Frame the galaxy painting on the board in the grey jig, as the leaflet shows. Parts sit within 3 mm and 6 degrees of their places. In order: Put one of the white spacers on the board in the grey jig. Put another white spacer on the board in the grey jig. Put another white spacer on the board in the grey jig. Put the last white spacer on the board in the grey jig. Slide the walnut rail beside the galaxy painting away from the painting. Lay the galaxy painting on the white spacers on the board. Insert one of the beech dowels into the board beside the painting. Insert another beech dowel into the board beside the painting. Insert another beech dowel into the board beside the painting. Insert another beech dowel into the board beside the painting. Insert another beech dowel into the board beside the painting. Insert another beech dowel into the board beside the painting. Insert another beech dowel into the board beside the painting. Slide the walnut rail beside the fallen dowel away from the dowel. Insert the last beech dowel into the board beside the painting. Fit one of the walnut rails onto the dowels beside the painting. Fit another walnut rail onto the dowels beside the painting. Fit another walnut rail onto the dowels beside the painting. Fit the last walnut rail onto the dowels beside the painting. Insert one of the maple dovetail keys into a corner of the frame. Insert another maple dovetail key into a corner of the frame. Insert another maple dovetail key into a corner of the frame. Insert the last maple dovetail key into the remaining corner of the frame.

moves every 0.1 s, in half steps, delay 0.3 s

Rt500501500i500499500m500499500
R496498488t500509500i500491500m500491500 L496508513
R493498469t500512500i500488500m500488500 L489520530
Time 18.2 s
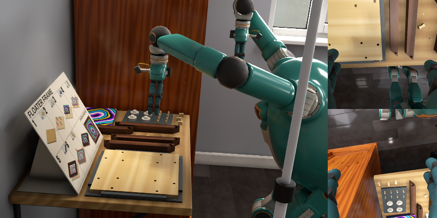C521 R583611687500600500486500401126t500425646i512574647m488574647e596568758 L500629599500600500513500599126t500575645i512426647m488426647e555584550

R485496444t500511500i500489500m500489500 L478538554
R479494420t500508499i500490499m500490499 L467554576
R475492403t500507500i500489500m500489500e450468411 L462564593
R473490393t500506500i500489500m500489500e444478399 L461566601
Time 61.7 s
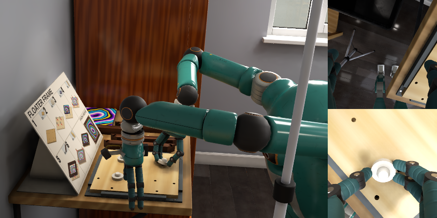C521 R510672577472591468426500567030t500476645i512524647m488523646e535605668 L486657502500600499474501596126t500575645i512426647m488426647e556598477

R487488506520500483500
R485494506523500480500
R485498506523500478500
R485500506523500478500
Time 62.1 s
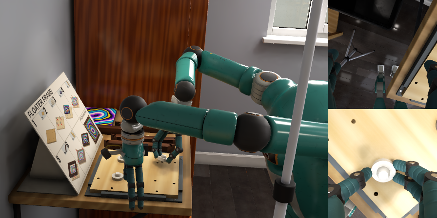C521 R509669578477594474426500567030t500476645i512524647m488523647e534603665 L486656502500600499473501596126t500575645i512426647m488426647e556598477

R485502506523500480500
R487506506522500482500e479498455
R489508506518500485500e484498464
R492506503e490500477
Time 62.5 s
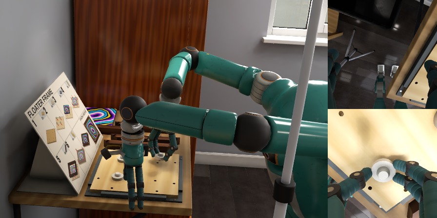C521 R506668580492599490426501567030t500476645i512524647m488523647e529603657 L486656502500600499473501596126t500575645i512426647m488426647e556598477

hold
hold
R500498502500500500500
hold
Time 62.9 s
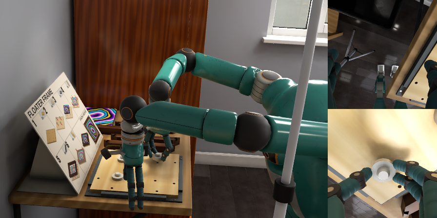C521 R504669581503600502426500567030t500476645i512524647m488523647e525603649 L486656502500600499473501596126t500575645i512426647m488426647e556598477

R500506502500500502500
R500510500498500502500
R500512500
R500510500
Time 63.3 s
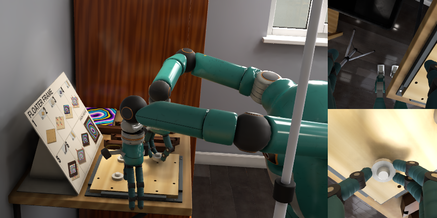C521 R504669581503600503426500567030t500476645i512524647m488523647e525603649 L486656502500600499473501596126t500575645i512426647m488426647e556598477

R502510500
R502510500
R500508500
R500506500
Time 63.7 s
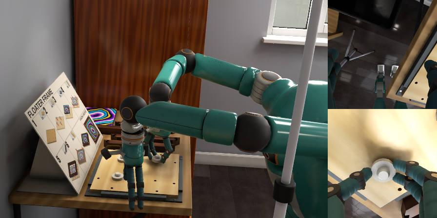C521 R504671581502600502426500567030t500476645i512524647m488523647e525604650 L486656502500600499473501596126t500575645i512426647m488426647e556598477

hold
R500502500
hold
hold
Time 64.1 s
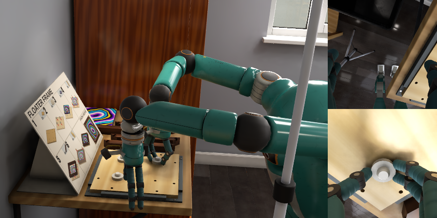C521 R504673581502600502426500567030t500476645i512523647m488523647e525604650 L486656502500600499473501596126t500575645i512426647m488426647e556598477

Rt500503499i500497499m500497499
Rt500501500i500500501m500500501
Rt500498500i500502500m500502500
Rt500497500i500503500m500503500
Rt500496500i500505500m500504500
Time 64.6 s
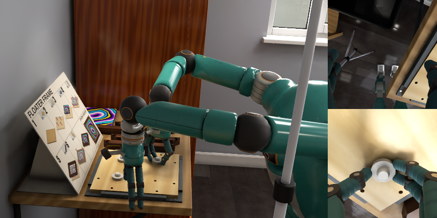C521 R504673581502600502426500567030t500476645i512523646m488523647e525604650 L486657502500600499474501596126t500575645i512426647m488426647e556598477

Rt500494500i500508500m500507500
Rt500494500i500508500
Rt500496500i500507500m500506500
Rt500499500i500505501m500505500
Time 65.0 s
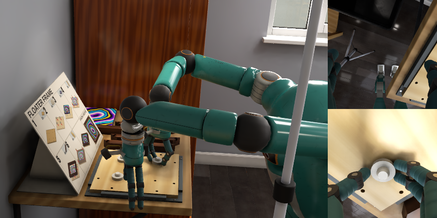C521 R504673581502600502425500567036t500472646i512526646m488526647e525604650 L486657502500600499474501596126t500575645i512426647m488426647e556598477

Ri500504501
R500498500
R500494502m500499500
R500482500
R500468500i500498500m500498500
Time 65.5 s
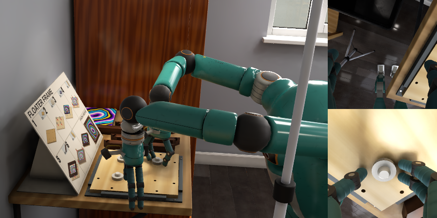C521 R504673581502600502426500567047t500468646i512532646m488532647e525604650 L486656502500600499474501596126t500575645i512426647m488426647e556598477

R496460515i500497500
R488460542
R481470574500498500500
R475482601e543486570
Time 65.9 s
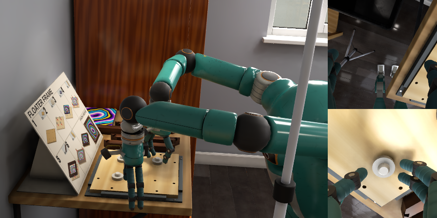C521 R504670581502600502426500567048t500468646i512534647m488532647e525603650 L486657502500600499474501596126t500575645i512426647m488426647e556598477

R471490616500498500500e550490575
R470494620500496502500e554492571
R470500620e552496563
R470500620500496500500e551496555
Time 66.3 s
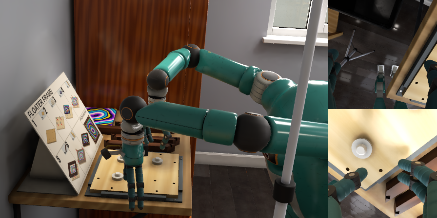C521 R501663596502600502425500566046t500468646i512532647m488531647e532600661 L486656502500600499473501596126t500575645i512426647m488426647e556598477

R470500622
R472502620500496500500
R472500618500496502500
R472500620500496502500
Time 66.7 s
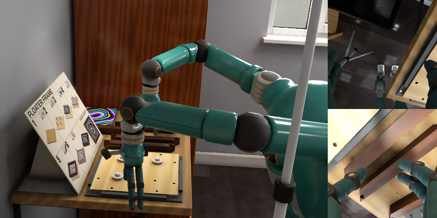C521 R494662622501600501423500564046t500468646i512532647m488531647e543599675 L486656502500600499473501596126t500575645i512426647m488426647e557598477

R472500620500496500500
R470500618500496500500
R470500620500496502500
R472502620
